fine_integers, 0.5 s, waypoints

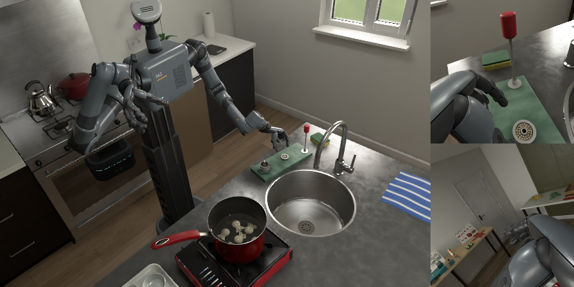R 511 -382 1584, 89 25 -37, 29 -96 5, 96, tips 17 -13 122, 29 106 123, 6 107 125, -18 107 121. L 542 302 992, 42 -15 -90, -22 -97 6, 33, tips 17 -13 124, 27 -80 125, 6 -44 75, -13 -40 67. Base. Camera 1239 -838 2100, -57 54 -62, 75 66 -11
51131,-38166,158434,-24742,-4056,-16815,9600,1683,-1273,12193,2906,10596,12349,560,10700,12461,-1797,10679,12108,54218,30180,99247,29394,-3091,6722,3277,1688,-1258,12379,2655,-7983,12475,560,-4388,7513,-1310,-4020,6694,0,0,0

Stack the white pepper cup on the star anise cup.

51173,-38182,158417,-24741,-4056,-16816,9600,1682,-1267,12195,2905,10593,12350,560,10697,12462,-1797,10676,12109,55810,29411,95962,29376,-3246,6711,2720,1691,-1794,12382,2640,-7425,12479,560,-4458,7491,-1329,-4003,6610,-7,0,-2
